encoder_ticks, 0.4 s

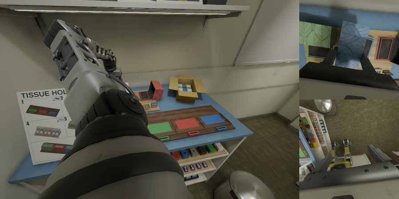R joints 159 43 -122 98 -41 105 -133, 338 -221 429, 0 0 -100, 0 -100 0, 110. L joints 46 121 -92 62 -50 54 6, 51 791 134, 6 23 -97, 96 -28 0, 65. Torso joints 365. Base. Head 72 35. Camera 67 83 475, 26 77 -58, 95 -31 0
3859,2539,660,3164,1577,3240,537,110,2571,3429,999,2756,1473,2664,2119,65,365,0,0,2048,2864,2451

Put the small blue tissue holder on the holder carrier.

3859,2539,660,3164,1577,3240,537,110,2501,3537,1113,2934,1447,2672,2154,55,366,0,0,2048,2864,2451
